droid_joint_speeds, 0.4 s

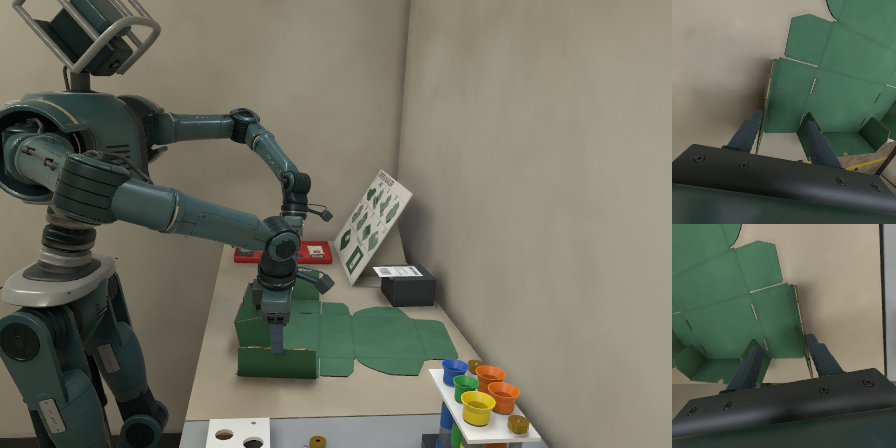R joints 89 51 -109 90 -75 60 -150, 487 -231 942, -1 30 -95, 5 -95 -30, 61. L joints 94 45 -116 99 -77 52 -130, 463 159 942, 1 -32 -95, 6 -95 32, 59. Torso joints 476. Base. Camera 617 -1209 1403, -3 97 -24, 100 5 5

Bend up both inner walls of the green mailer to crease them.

[0.09, -0.22, -0.01, -0.27, 0.00, 0.16, 0.01, 0.47, 0.05, -0.30, 0.05, -0.39, 0.07, 0.28, -0.03, 0.47, -0.004, 0.000, 0.000, 0.000]
